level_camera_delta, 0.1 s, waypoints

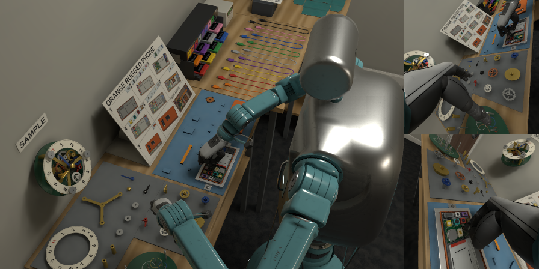R 16 1225 978, -2 100 -2, -93 -3 -37, 0, tips 21 44 80, 18 42 122, 6 44 74. L -110 1103 668, 0 100 0, 50 0 -87, 96, tips 15 12 123, 21 -106 124, 4 -106 125. Base. Camera 1253, -1 73 68, 100 1 0

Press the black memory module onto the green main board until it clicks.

R508495503502500497500t500500499i498512504m500500500 L499500501500500500500 B500500500
